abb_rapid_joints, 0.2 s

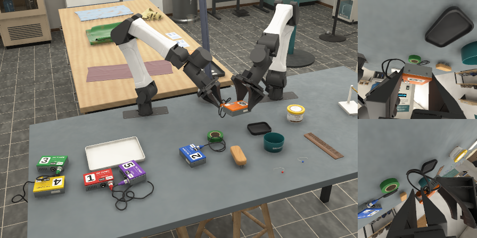R joints 55 -20 139 12 95 40, 245 -15 101, 51 57 -65, -35 82 44, 16. L joints 39 -18 132 27 72 -24, 279 79 103, 28 -62 -73, 93 37 4, 60. Camera 1529 -363 831, -85 12 -51, 17 99 -4
T_ROB_R: MoveAbsJ [54.7,-19.6,138.7,11.5,95.0,39.9], vmax, fine, tool0;
T_ROB_R: g_MoveTo 16.0;
T_ROB_L: MoveAbsJ [38.8,-18.5,131.7,26.9,72.0,-23.9], vmax, fine, tool0;
T_ROB_L: g_MoveTo 59.7;

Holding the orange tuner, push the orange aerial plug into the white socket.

T_ROB_R: MoveAbsJ [54.8,-25.7,139.1,16.2,95.1,40.1], vmax, fine, tool0;
T_ROB_L: MoveAbsJ [39.7,-16.6,127.8,29.3,68.8,-26.4], vmax, fine, tool0;
T_ROB_L: g_MoveTo 49.6;
